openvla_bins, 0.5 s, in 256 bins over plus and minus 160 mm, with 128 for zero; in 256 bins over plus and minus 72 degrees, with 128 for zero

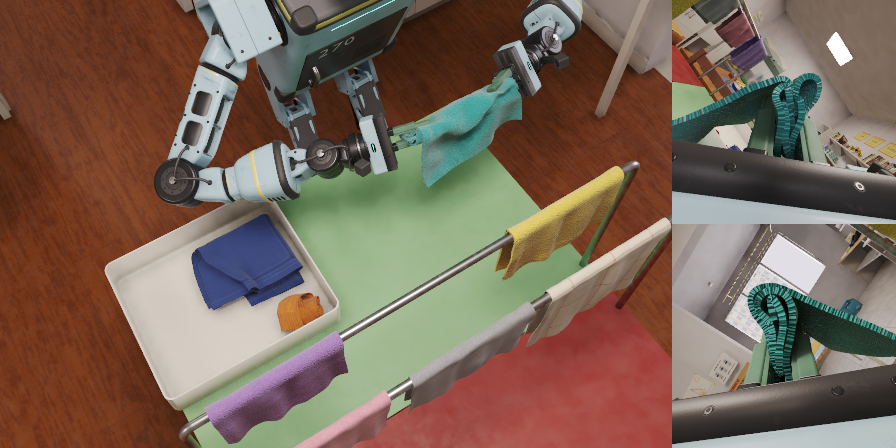R 177 -185 1505, 95 -26 -18, 30 91 29, 13. L 324 -264 1543, -57 58 -58, -49 -81 -33, 16. Base. Camera 2372, -4 -49 -87

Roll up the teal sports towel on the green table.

129 127 125 96 141 122 21 129 128 126 101 149 119 24 128 128 128
